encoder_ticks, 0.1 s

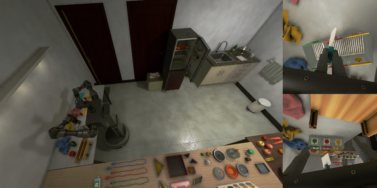R joints 101 70 -116 95 -58 46 8, 438 -391 188, -11 71 -70, -93 -32 -18, 100. L joints 113 0 -105 121 -62 1 -81, 393 -26 229, 14 -16 -98, -91 37 -19, 10. Torso joints 769. Base. Camera -473 749 1702, -11 -60 -79, -98 21 -3
3197,2847,729,3134,1386,2570,2144,100,3336,2043,858,3430,1346,2056,1127,10,769,0,0,2048

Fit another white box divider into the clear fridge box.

3228,2897,716,3130,1357,2517,2026,100,3322,2069,862,3449,1355,2051,1165,0,769,0,0,2048
